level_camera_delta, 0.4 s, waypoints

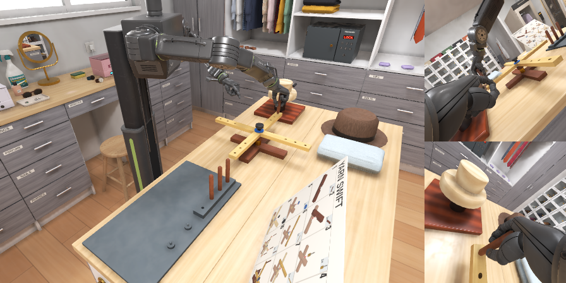R 309 491 1096, 6 100 3, 93 -6 36, 10, tips 13 29 104, 20 51 105, 5 51 105, -8 35 52, -18 34 47. L 106 518 1234, 22 89 -40, -65 44 62, 0, tips 28 -66 79, 24 -92 102, 4 -33 54, -8 -32 49, -18 -32 46. Base. Camera 629, -1 54 84, 100 1 0

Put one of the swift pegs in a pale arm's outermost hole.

R500504500500500500490t499503499i500499499m500499499r500499500l500500501 L500500500500501500500t500499500i500501500m500500500r500500500l501500501 B500500500
